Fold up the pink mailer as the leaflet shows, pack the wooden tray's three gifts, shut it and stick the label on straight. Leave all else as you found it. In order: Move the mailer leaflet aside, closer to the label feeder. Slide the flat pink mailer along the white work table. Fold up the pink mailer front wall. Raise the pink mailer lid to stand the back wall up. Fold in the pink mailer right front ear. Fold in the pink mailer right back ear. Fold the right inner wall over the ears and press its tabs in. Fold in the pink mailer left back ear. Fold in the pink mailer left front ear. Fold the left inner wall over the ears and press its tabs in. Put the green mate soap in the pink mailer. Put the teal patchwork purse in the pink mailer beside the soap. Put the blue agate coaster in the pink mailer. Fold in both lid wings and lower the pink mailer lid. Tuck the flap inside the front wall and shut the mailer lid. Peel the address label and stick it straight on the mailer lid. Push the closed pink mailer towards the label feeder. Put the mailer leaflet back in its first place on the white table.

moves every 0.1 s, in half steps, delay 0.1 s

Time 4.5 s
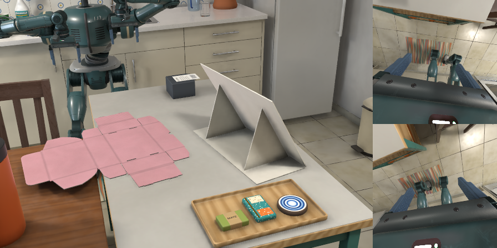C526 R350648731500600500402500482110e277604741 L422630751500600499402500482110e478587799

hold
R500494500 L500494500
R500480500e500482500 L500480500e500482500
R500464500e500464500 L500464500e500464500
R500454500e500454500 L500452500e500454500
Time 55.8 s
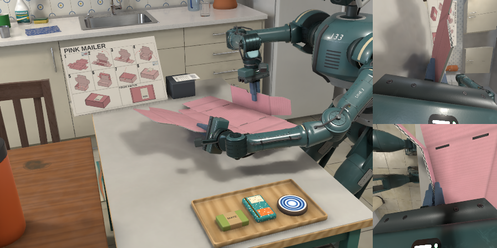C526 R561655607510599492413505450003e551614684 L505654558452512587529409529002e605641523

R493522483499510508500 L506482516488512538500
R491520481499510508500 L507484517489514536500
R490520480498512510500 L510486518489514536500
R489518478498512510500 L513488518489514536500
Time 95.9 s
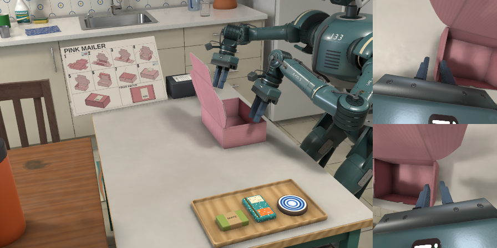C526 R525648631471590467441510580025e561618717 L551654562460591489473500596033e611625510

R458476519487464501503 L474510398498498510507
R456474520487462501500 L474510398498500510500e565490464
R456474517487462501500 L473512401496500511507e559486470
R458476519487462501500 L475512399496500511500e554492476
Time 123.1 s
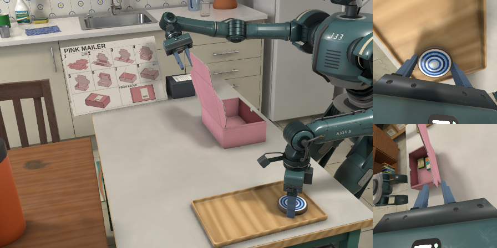C526 R498629637534569436406521473031e551606688 L567679476500600500531500595082e639619495

L498414507
L489420542500508500500e497474497
L478458581500518500500e490486501
L474478600500522500500e481492503
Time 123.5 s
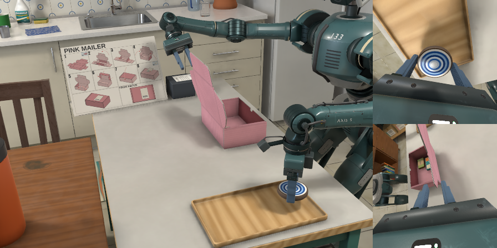C526 R498629637534569436406521473031e551606687 L566666479500600500533500594081e639616495

L472480605500522500500
L474480606500522500500
L474482606501522499500
L474482603503522500500
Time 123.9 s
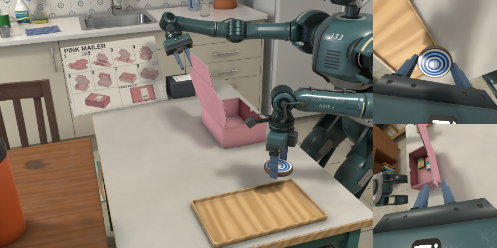C526 R498629637534569436406521473031e551606687 L560662501500600499548501588081e634615496

L474480603501522501500
L474480606500522500500
L475482605500522500500e446498526
L475484605500522500500e440492532
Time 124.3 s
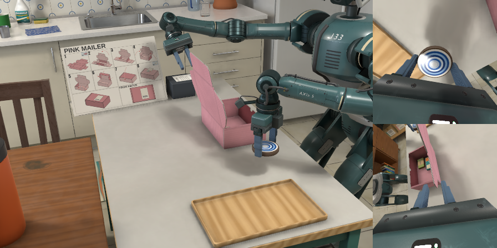C526 R498629637534569436406521473031e551606687 L555659523500600500562500579081e624616500

L475484605500520500500
L474486606501520499500
L474486606503522500500
L474488606501522501500
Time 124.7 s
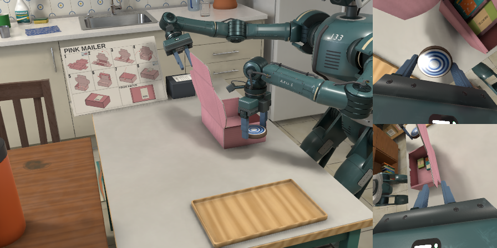C526 R498629637534569436406521473031e551606687 L549656546500600499573500568081e611615508

L472490605500522500500
L472492605500522500500
L472494605501520501500e445490567
L471496606501520501500e449486572
